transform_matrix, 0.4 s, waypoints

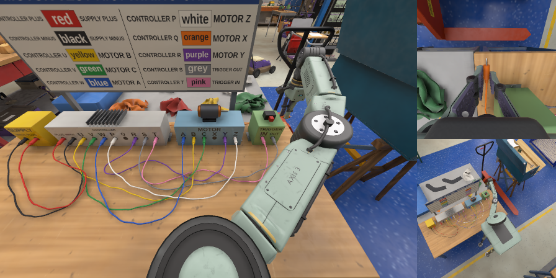R 795 -377 70, -4 -3 -100, -100 0 4, 12. Base. Head 0 46. Camera 236 0 478, 69 0 -72, 0 -100 0
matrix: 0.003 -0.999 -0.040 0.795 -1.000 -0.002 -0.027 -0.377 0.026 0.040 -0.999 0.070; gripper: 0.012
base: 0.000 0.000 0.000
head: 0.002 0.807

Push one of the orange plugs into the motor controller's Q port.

matrix: 0.002 -1.000 -0.005 0.706 -0.999 -0.002 -0.035 -0.404 0.035 0.005 -0.999 0.075; gripper: 0.000
head: 0.005 0.805
